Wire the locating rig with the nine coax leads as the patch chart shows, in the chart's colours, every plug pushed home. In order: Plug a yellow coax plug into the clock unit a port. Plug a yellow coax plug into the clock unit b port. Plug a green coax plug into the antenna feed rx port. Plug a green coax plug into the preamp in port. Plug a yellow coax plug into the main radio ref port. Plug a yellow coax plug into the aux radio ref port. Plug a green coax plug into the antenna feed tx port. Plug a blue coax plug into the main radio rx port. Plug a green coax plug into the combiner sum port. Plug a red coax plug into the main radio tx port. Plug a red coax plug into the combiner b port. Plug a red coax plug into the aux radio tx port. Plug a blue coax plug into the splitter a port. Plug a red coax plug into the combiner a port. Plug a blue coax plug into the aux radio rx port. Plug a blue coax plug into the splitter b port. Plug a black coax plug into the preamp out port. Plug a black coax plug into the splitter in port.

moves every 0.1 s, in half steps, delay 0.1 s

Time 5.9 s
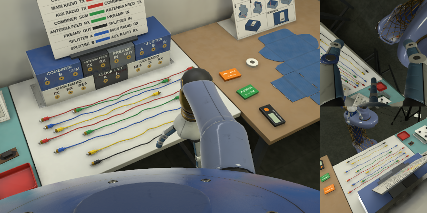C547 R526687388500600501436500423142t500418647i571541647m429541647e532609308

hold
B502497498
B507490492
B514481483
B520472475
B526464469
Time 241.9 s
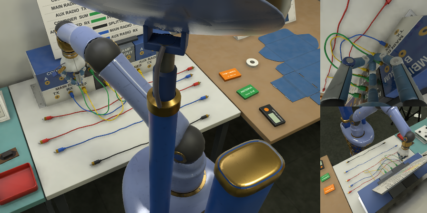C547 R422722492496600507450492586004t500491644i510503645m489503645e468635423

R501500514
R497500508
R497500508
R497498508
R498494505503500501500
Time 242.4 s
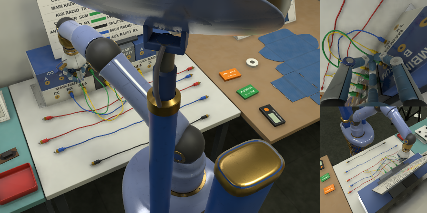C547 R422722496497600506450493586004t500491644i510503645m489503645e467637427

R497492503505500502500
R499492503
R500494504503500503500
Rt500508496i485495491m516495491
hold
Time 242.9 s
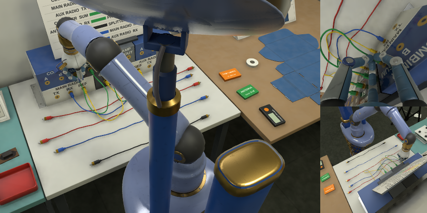C547 R422721496495600508450491586005t500490644i510502645m489502645e468637426

hold
R496494506508500503500
R495492508514500508500i485495492m515496492e502486478
R495488510517500511500t500508496i486496492m514497492e502480473
R494488513517502511500t500508496i486497493m514498493e506480476
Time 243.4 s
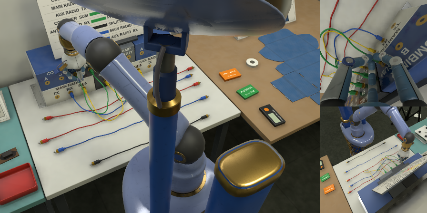C547 R422721496493599513450485585006t500489645i510501646m489500645e468635424

R495488515519502510500t500509496i486498493
R496490512516500509500i489500495m512500495
R495490510516500509500m510501496
R497490510514500508500m507500497
R497488508514500508500
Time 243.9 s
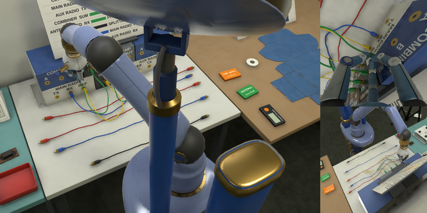C547 R421718498485595526452470583005t500480649i506499643m495499643e470629418

R497488510514500508500i492500496
R495488510514500508500m507500497
R494488513514500508500
R494490513514500508500
R493492516513500506500
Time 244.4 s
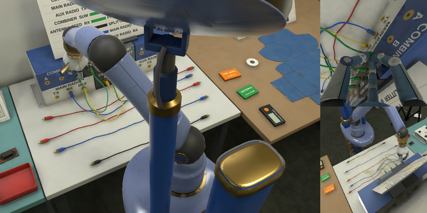C547 R421716498480592534454460580004t500481648i506499643m495500643e472626415

R492494514510500505500t500511495i497502499m502502500
R491496516508500505500t500512495
R492498518508500505500i497502499m502502500
R494498517
R493498516
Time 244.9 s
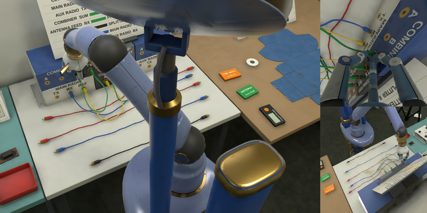C547 R420715499477589539455455577010t500475650i507502644m494502644e473625413

hold
hold
hold
hold
hold
hold
hold
hold
Ri497500499m502500499
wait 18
R501494504t500518494i497501499m502501499
R507486491t500513495i502503501m497503501
R509476479503494501500t500506496i508507502m491507502
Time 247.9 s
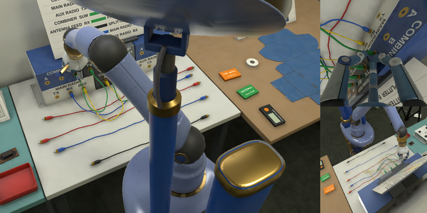C547 R420714499477589539455455577010t500475650i507502644m494502644e473625413

R510476466499486498500t500494500i511507502m489507502
R504482455497476497500
R496492450492470495500
R489502449491466493500
R480508450491464493500
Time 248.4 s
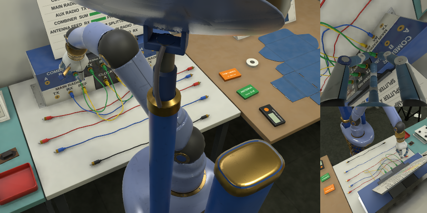C547 R421710490473590534443457570024t500480646i517510647m483510646e481618409

R476514449491464493500
R474516450493464492500
R473520453493462492500
R472520455492462490500
R470522456494464490500
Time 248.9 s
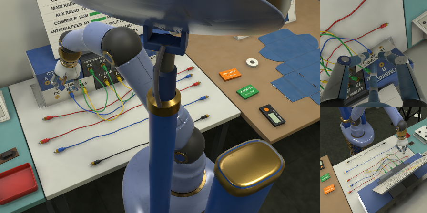C547 R415713475471594518419466548025t500480646i518510647m482510646e482618411

R470522456496464491500
R468522457496464491500
R468524457496464491500e471520503
R468526457496464491500e468522502
R467526459498464490500
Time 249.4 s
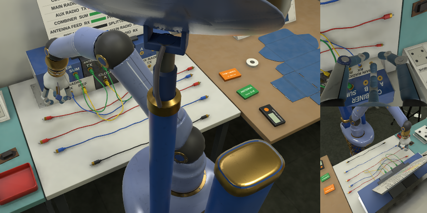C547 R407720463477597505405476519025t500480646i518510647m482510646e476622413

R468526461498464490500
R467528459498464490500
R469530458500464489500
R469530458502464489500
R468532463503464490500
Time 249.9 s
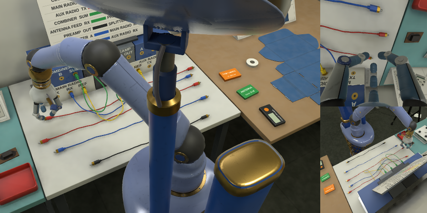C547 R398727451486599498402486485025t500480646i518510647m482510646e468630413

R469532465503464490500
R473532470503468492500
R479530474502472495500
R487524484500480496500
R495514491501488497500
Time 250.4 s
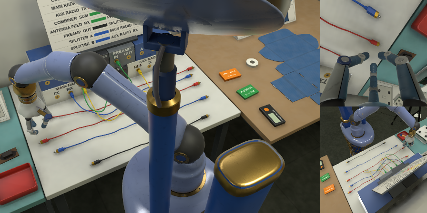C547 R391737442496600498411496454025t500480646i518510647m482510646e459640412

R497506497
hold
hold
hold
hold
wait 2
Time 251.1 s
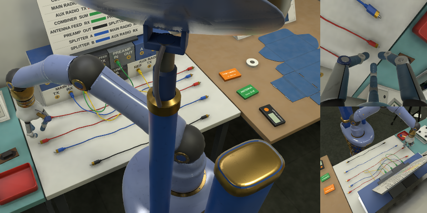C547 R390738441497600498413496451025t500480646i518510647m482510646e458640412

R518516497
R532532494
R534538493
R528534495
R516528498
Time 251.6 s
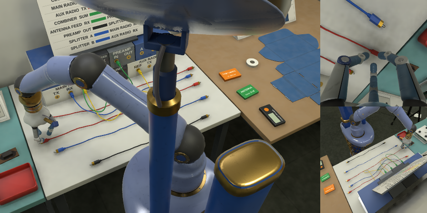C547 R396745440496600498413496451025t500480646i518510647m482510646e459639412

R506522500
R500516500
R500508500
R500504500
hold
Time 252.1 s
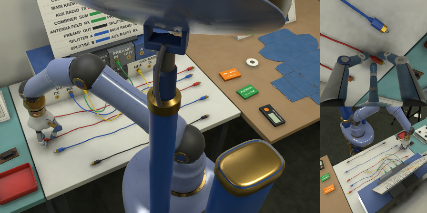C547 R397749440497600498413496451025t500480646i518510647m482510646e459640412

hold
Rt500501501i497499500m502499500
Rt500504501i495498500m504498500
Ri495498500
R500504500500500500500t500501500i495497500m504498500
R497504499t500500499i495497500m504498500
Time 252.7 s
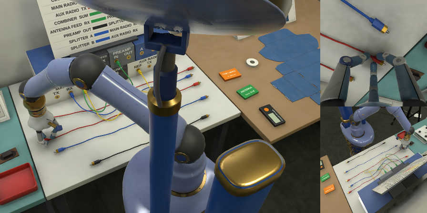C547 R398749440497600499413497451018t500482647i514508647m486508646e459640412

R497504499i499499499m504498500
Rt500502500i498499499m501500500
Rt500506498i493497496m505497497
Rt500507498i491495496m507496496
hold
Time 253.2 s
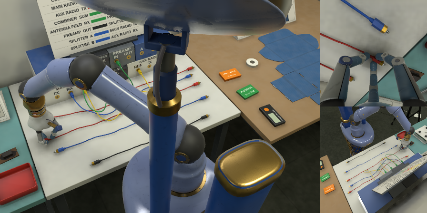C547 R398749440497600499413497451015t500482647i512506646m488507646e459640412

hold
hold
hold
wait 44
R498504501497500503500
R500504500496500506500
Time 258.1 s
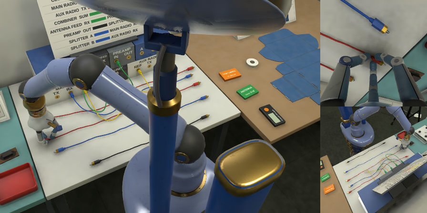C547 R398749440497600499413497451013t500482647i511505646m488505646e459640412

R500504500497500508500t500506497
R500502500495500508500
R500502500495500508500e510494509
R500502500495500510500t500505498
R500500500494500511500
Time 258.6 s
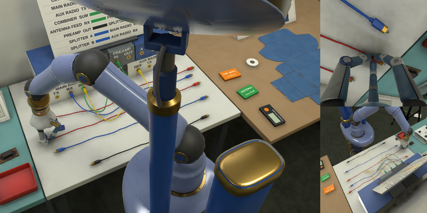C547 R398749440490599495413489451010t500484646i510504646m489505645e461638415

R500500500493500509500
R500500500495500508500t500504499i493498497m506498497
R500500500497500508500t500505498i492497496m507497496
R501500502498500505500t500506498i491496495m509497496
R500498500t500506497i489495494m510496495
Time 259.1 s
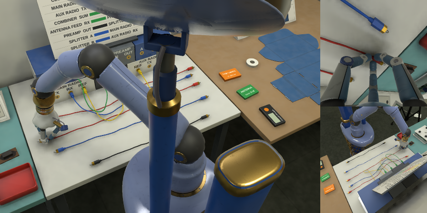C547 R398749440482598491415480452007t500488644i510504646m489505645e465636419

R500496500t500505498i488495494m511495494
R500494500t500504498i487495493m512495493
R500490500t500504498i486495492m513495493
R500488500t500505497i485495491m515495492
R500492500t500506497i484494491m516494491
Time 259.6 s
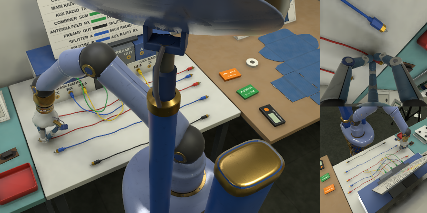C547 R398747440482598490415480452005t500490643i510502645m489503645e465635418

R500496500
hold
hold
R503486501498504501500
R503472503500508500500
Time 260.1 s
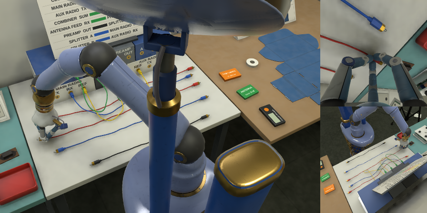C547 R398746440482598490415480452005t500490644i510502646m489503645e466634418

R507464508500520500500
R509466512501532497500
R514476520501538497500
R519486527501538497500
R519494533501538497500
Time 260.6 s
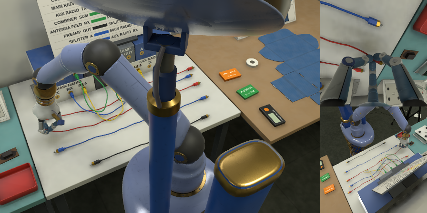C547 R400738444481598495405480475005t500490644i510502646m489503645e469630415

R518498536502538499500
R514500537502540499500
R513500538499540498500
R510500537499538498500e488508492
R508500538501538497500
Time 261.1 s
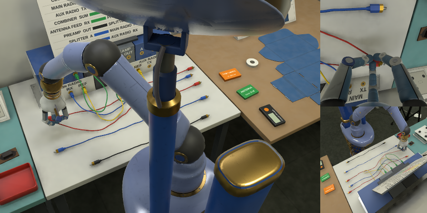C547 R405738455482598502403482514005t500490644i510502646m489503645e468630413

R504498539501538497500
R503500540502538499500
R500500539502538499500
R496500538500538500500
R492500540499538498500
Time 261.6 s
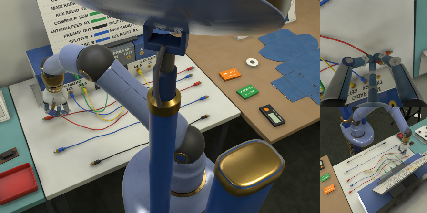C547 R405738465485599508412483545005t500490644i510502646m489503645e465633413

R492500540499538498500
R490504536500538500500
R489510532502538499500
R487518528502536499500
R489524521500534500500
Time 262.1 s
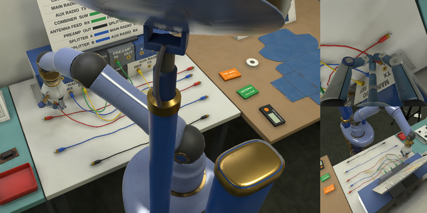C547 R402740475491599512436485575005t500490644i510502646m489503645e458643415

R492524518500530500500
R493520516500524500500
R495510508500514500500
hold
hold
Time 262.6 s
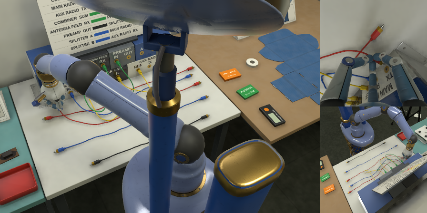C547 R400744479493599512451486586005t500490644i510502646m489503645e455649417

R500500500501500502500
R500500500
hold
hold
R505500513500502500500
R511500524499504498500
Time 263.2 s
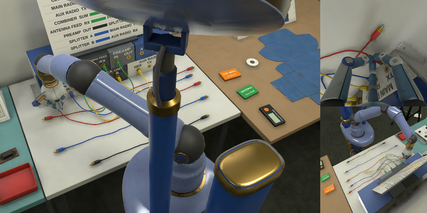C547 R400744479493599513451485586005t500490644i510502646m489503645e455648417

R509500522
R501500514
R495500510
R495500508
R498496505
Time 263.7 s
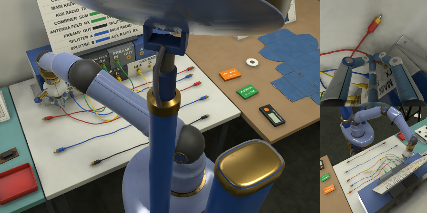C547 R401745484494599512452486587005t500490644i510502646m489503645e455651420

R500494504501500502500
R498492505503500503500
R498492505505500502500
hold
hold
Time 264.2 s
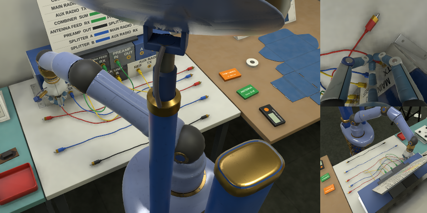C547 R401744484493599514452485587005t500490644i510501646m489502645e455650420

hold
R498492505506500504500m515496492
R497490508508498505500t500506497i485496492m514496493
R495490510511498506500i486497492m514497493
R494490513511498506500t500507497
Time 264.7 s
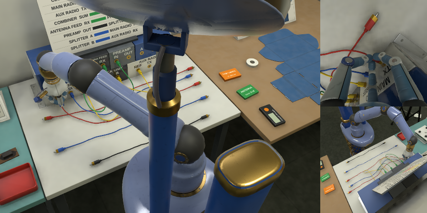C547 R401743484491598516452482586006t500489644i510500646m489501646e455649419

R495488515511498506500i486498493m514498493
R495486515514498508500t500508497m514499493
R497488510514498508500i488500495m512500495
R497488510514500508500t500513494
R497488510514500508500m507500497
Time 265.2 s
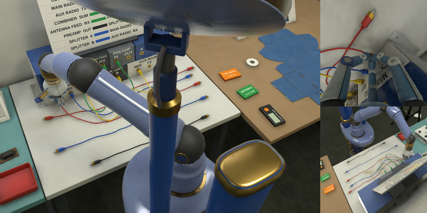C547 R400742486486596524452472583004t500482648i505498643m494500643e456645415

R495486510514500508500i492500496
R495488510514500508500
R496488512514500508500
R494490513514500508500
R493492516511500506500
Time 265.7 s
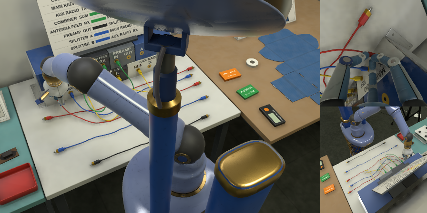C547 R400739486481592533454461580006t500479649i505498643m494500643e457642411

R492494518510500505500t500516493
R494494517510500505500t500510496i498503500m501502500
R492496518
R492498518506500504500i498502499
Rm502501499
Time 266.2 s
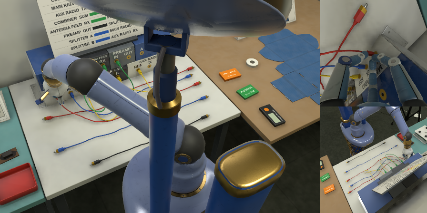C547 R399737487478590539455456577010t500475650i506501644m493502644e457641409

hold
hold
hold
hold
hold
Ri497500499
hold
Rt500517494
Rm503500499
Ri496500499
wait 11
Ri497500498
hold
hold
hold
hold
hold
hold
hold
hold
hold
R501494504t500516494i498500499m502500499
R506486493t500513495i502503500m498502500
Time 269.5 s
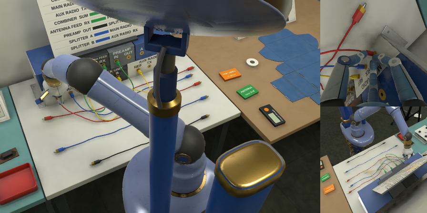C547 R399737487477589539455455577010t500474650i506501644m493503644e457641410

R510478487503496501500t500507497i509507502m492505502e510478481
R512478480499488498500t500494500i511508502m490507502
R509478479496478495500t500494501
R508484482492472495500
R504488481491468493500
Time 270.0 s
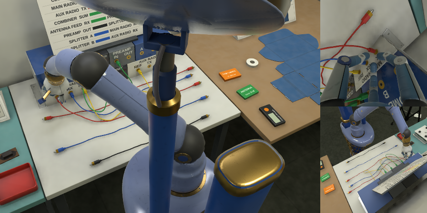C547 R402732483474590534444457571023t500480646i517509646m483510646e463633409

R501490480491466493500
R496492480491466493500
R493494483490466491500
R489498483492466490500
R487500484492466490500
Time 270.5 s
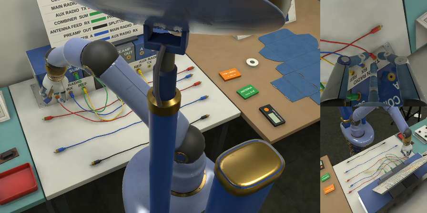C547 R400730477473594519421467551025t500480646i517510646m482510646e467631416

R486502482492464490500
R485504484494464490500
R484504487496466489500
R482506488496466489500
R482508488496466491500
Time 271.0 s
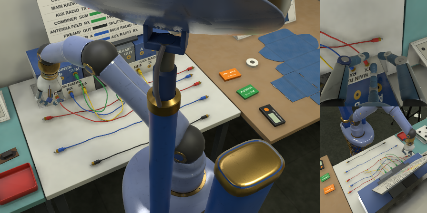C547 R396731472479598506405478524025t500480646i517510646m482510646e465636421

R481508490496466491500
R480510488498466490500
R483512489499466487500
R485514489499466487500
R486514492500466489500
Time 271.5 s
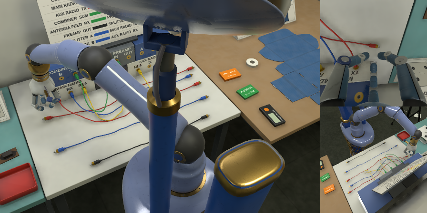C547 R392733470488599500401488496025t500480646i517510646m482510646e462643424

R487516494501466491500
R489516494501470491500
R492514497502478493500
R496510500502484495500
hold
